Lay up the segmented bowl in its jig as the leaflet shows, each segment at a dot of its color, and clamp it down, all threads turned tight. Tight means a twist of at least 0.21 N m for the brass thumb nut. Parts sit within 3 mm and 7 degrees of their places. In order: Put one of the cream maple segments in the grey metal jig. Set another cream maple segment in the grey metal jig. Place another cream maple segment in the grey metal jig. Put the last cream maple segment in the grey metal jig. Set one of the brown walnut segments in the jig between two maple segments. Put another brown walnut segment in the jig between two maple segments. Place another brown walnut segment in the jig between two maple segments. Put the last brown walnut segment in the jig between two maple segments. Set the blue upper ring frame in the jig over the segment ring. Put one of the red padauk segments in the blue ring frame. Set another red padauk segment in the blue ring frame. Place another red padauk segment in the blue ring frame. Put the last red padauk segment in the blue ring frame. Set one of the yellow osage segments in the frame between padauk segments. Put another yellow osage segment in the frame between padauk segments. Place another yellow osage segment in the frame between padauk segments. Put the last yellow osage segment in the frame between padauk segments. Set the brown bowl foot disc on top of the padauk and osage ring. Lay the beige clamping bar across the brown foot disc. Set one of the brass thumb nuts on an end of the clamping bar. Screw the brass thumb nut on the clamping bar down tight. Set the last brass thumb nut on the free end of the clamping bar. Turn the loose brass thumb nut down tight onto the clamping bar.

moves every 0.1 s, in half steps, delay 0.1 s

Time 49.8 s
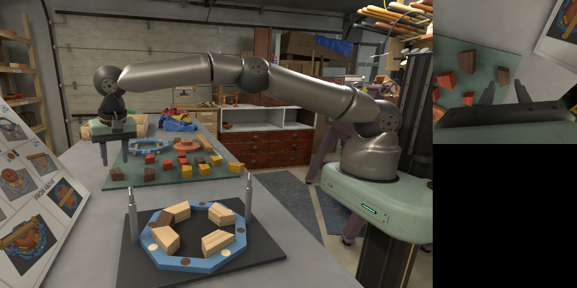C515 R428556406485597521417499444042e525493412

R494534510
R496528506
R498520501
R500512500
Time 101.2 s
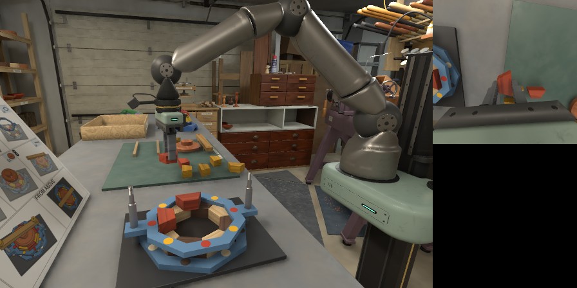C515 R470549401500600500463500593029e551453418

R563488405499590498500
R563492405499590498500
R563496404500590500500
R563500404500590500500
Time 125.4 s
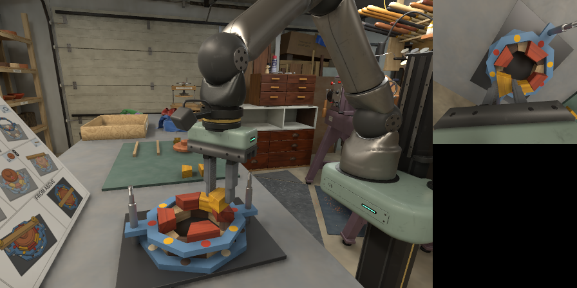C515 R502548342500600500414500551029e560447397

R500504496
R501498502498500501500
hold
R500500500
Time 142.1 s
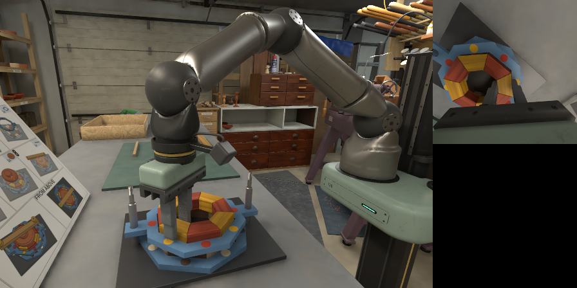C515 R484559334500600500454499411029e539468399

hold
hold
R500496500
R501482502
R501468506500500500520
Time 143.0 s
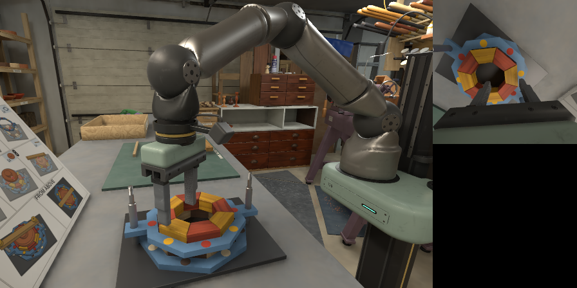C515 R484552341499600500450499413062e542463404

R488484623499518498500e525472575
R489488625499520498500e526478572
R487494626500520500500e528478564
R488494623500520500500e528482558
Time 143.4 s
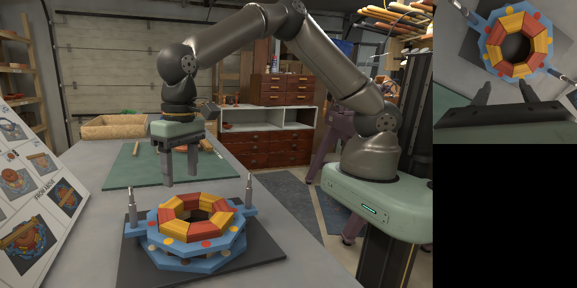C515 R481548367500600499439499421062e548457420

R486494624502520499500e524486555
R487496626502518499500
R487498626500518500500
R486500624500520500500
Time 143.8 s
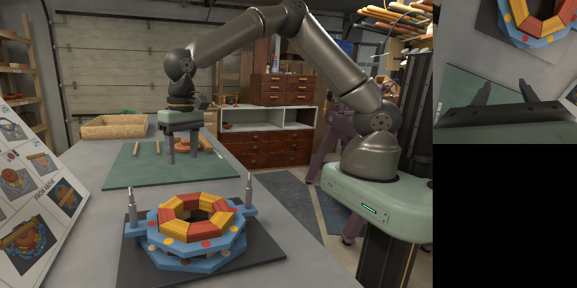C515 R479547395500600500428500431062e553453432

R487500626500520500500
R489500625500518500500
R487500626500520500500
R486502624502520499500
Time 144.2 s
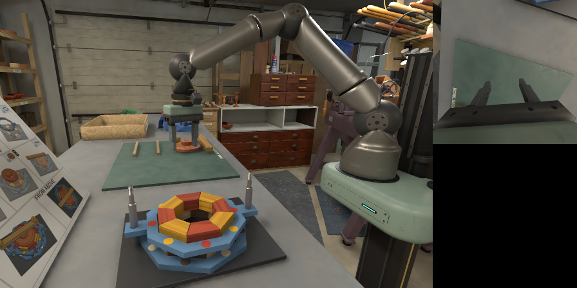C515 R476547423499600499418499442062e557453443

R486502624502518499500
R488504623500518500500
R487506626501520502500
R488508623500520500500
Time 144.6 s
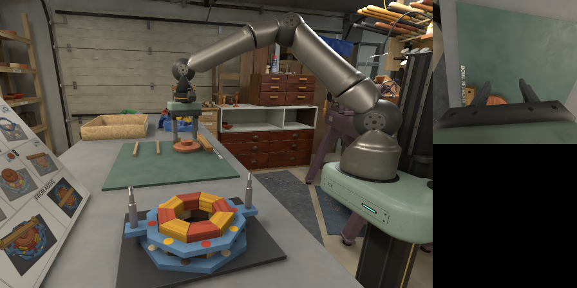C515 R473548451500600499411500455062e558458452

R488510619500518500500e493542545
R488514610500516500500e491544542
R492516581503512501500e490536529
R495518549503508501500e493524517
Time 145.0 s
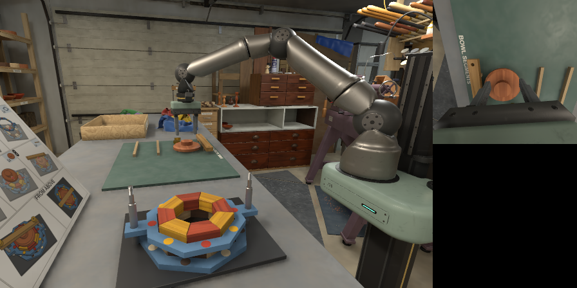C515 R471550477500600499405499468062e556467462

R497510521
hold
R499500498500500500500
hold
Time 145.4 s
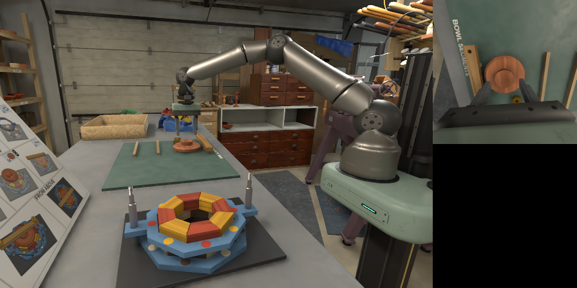C515 R470552484499600500404499472062e555470464

R500502500
R500512500
R501522502
R501532502
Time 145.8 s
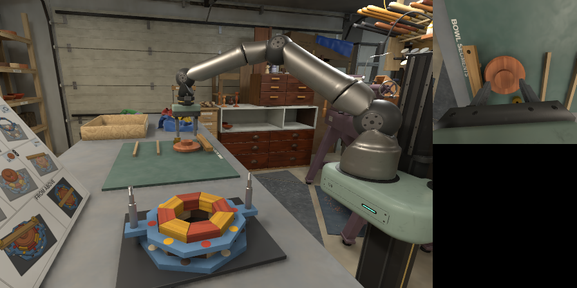C515 R470554484500600500404500472062e555470464

R500534500
R500530500
R500522500
R500512500
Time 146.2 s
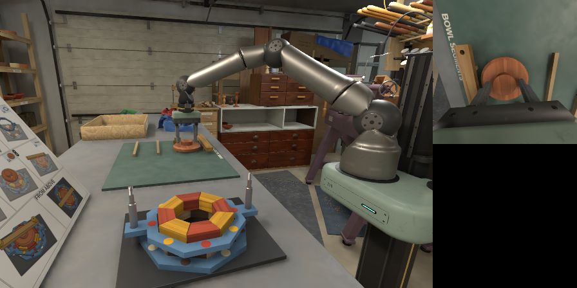C515 R470561484500600500404499472062e554473465

R500506500
hold
hold
R500500500500500500476
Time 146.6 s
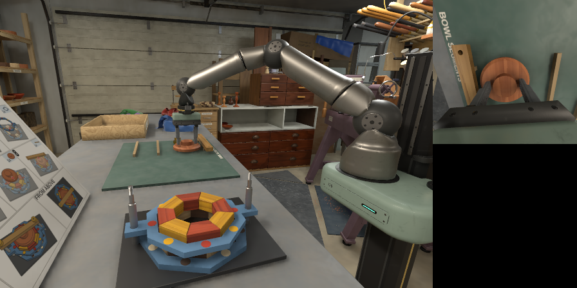C515 R470562484500600500404499472062e554473465

hold
hold
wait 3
R500486500
R499472494
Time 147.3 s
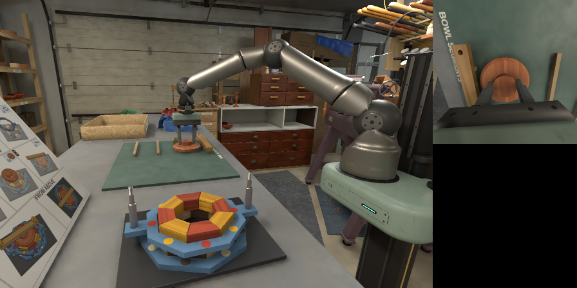C515 R470562484500600500404499472048e554473465

R499464470
R497468442
R499472414
R503476394
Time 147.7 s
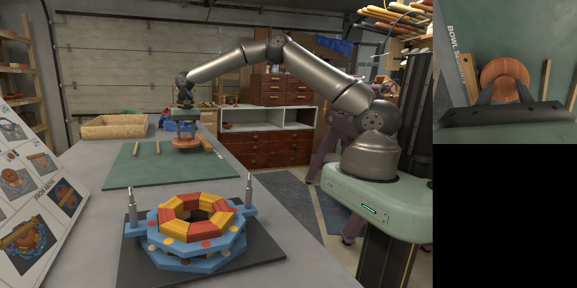C515 R470555477499600500404499472048e555469462

R507478384
R508480383
R513482383
R516484384
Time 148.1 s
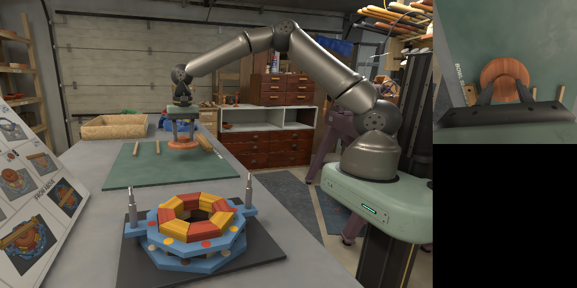C515 R471551453499600500404499472048e556460452

R516484384e504476458
R518486385e503480459
R520488384e501480455
R520486384
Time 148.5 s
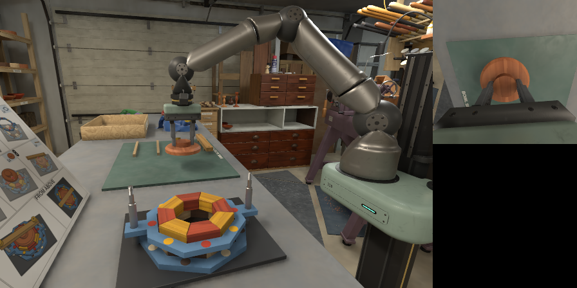C515 R474548427499600500404499472048e557454441

R521488386
R523490385499498498500
R524490384
R524490384
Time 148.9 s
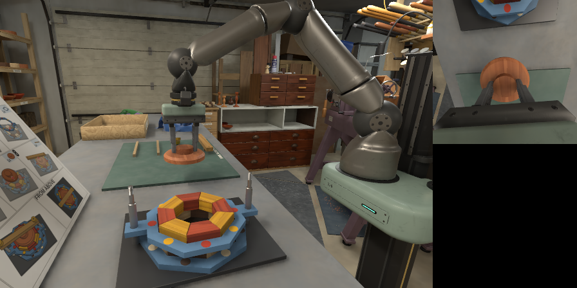C515 R479545401500600500404500471048e557450431

R525492386
R525494386
R524496384
R525500386
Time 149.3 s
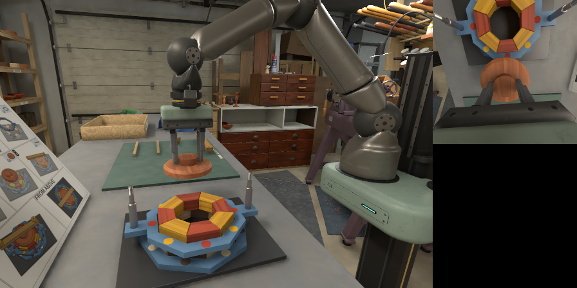C515 R484543375500600500404500471048e555449419

R523504391
R520506402
R514512427e484518466
R508516456e486514480
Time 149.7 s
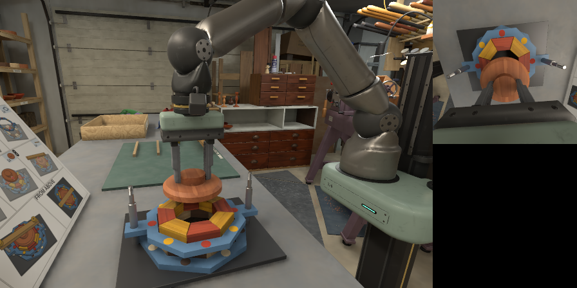C515 R490544351500600500404500471048e552452407

R504510480e493508490
Re498502496
hold
hold
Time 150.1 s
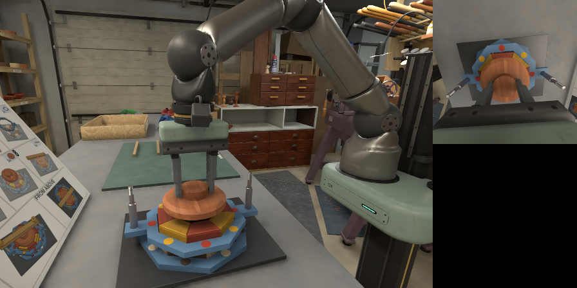C515 R491547345500600500404500471048e550454404

R501506502501500502500
R502510504
R501512502
R501512502
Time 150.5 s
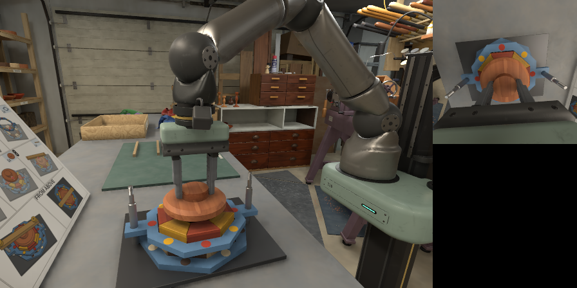C515 R491548345499600500404499471048e550454404

R500512500
R500510500
R500508500
R500506500
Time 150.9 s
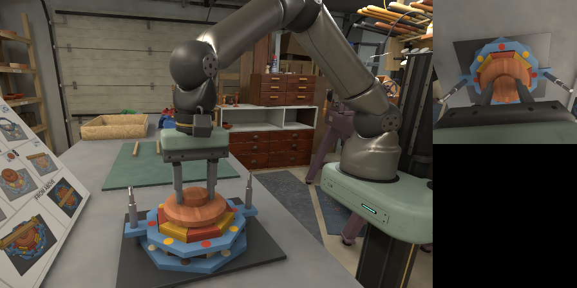C515 R491550346499600500404499471048e550455404

hold
hold
R500500500500500500514
hold
